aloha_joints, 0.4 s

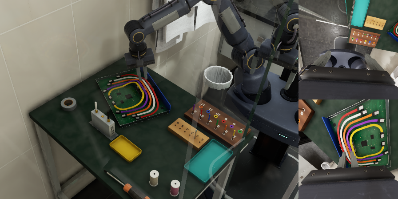R joints 37 21 0 80 -17 76 -80, 373 -511 106, -13 9 -99, 73 -66 -15, 12. L joints -56 21 -1 80 -11 95 55, 306 -42 310, 0 0 -100, 0 -100 0, 110. Torso joints 424. Camera 1262 147 1047, -59 -41 -70, -60 80 4
[-0.974, 0.368, -0.019, 1.403, -0.193, 1.659, 0.967, 1.00, 0.652, 0.362, 0.006, 1.403, -0.292, 1.330, -1.397, 0.11, 0.424]

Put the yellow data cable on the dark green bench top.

[-0.974, 0.367, -0.019, 1.404, -0.193, 1.659, 0.967, 1.00, 0.690, 0.463, 0.030, 1.368, -0.332, 1.294, -1.621, 0.11, 0.424]
